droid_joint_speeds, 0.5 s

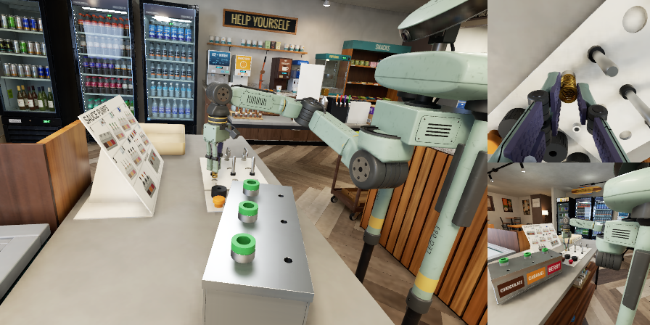R joints 74 103 -79 100 105 -98 59, 686 -192 66, 1 0 -100, -52 -86 -1, 18. Torso joints 605. Base. Camera 607 688 397, -2 -94 -34, -100 -1 8

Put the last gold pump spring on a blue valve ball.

[0.00, 0.01, 0.02, -0.02, 0.02, -0.02, 0.00, 0.91, 0.000, 0.000, 0.000, 0.000]
